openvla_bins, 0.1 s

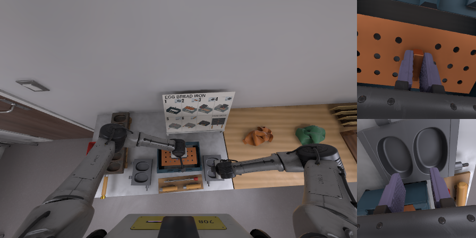R 238 314 751, 0 36 93, 2 93 -36, 40. L 3 253 796, 1 56 83, -100 5 -2, 14. Base. Head 0 69. Camera 916, 0 -36 -93

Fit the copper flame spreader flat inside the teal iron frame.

128 128 128 128 128 128 109 128 128 128 124 128 128 0 128 128 128 128 128
